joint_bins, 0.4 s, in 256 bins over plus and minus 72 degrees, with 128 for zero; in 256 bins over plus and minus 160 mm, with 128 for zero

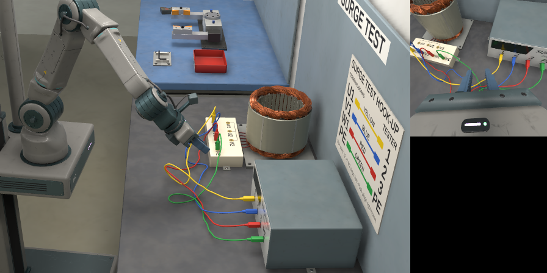R joints 6 19 -29 108 -114 -52 -103, 588 -163 190, 61 32 -72, 47 -88 1, 30. Torso joints 481. Base. Camera 676 -1637 1115, -5 85 -52, 100 8 5

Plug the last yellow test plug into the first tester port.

done
